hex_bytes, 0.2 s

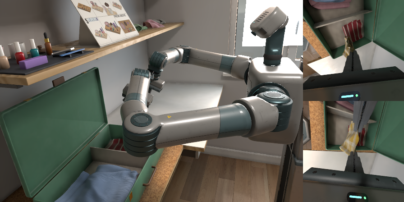R -79 478 1123, -37 92 13, -87 -39 30, 2. L -113 478 1028, -20 83 52, -87 -40 30, 3. Base. Camera 738, -2 38 93, 100 7 0

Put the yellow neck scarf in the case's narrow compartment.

80B8BC93D79C80280CFFF88D8B291879980D81BFFF800800800
